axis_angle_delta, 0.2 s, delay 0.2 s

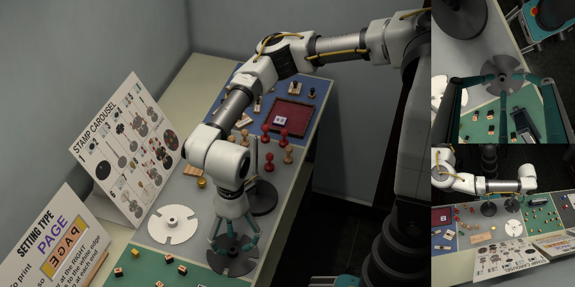R 384 132 46, -1 0 -100, -55 84 0, 45, tips 0 -29 200, 25 14 199, -25 15 200. Base. Camera 74 830 1140, 31 -64 -70, -91 -40 -4

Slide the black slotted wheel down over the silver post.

position: 0.0 0.0 -0.4; rotation: 0.69 -0.70 -0.18 0.2; gripper: 3.8; thumb: 0.0 0.5 0.0; index: -0.4 -0.2 0.0; middle: 0.4 -0.3 0.0
